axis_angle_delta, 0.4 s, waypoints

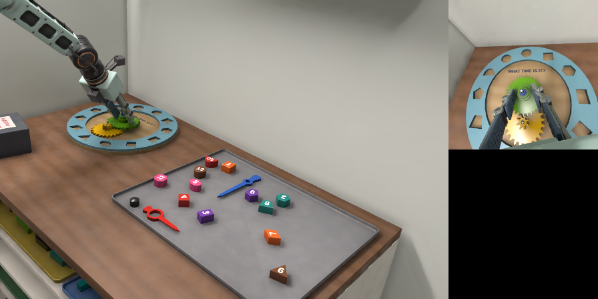R 742 249 54, 56 12 -82, 22 -98 0, 41. Base. Camera -129 -754 639, 72 51 -46, 61 -79 8

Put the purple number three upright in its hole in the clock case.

position: 0.0 -0.2 2.1; rotation: 0.04 0.92 0.39 0.1
base: 0.0 0.0 0.0
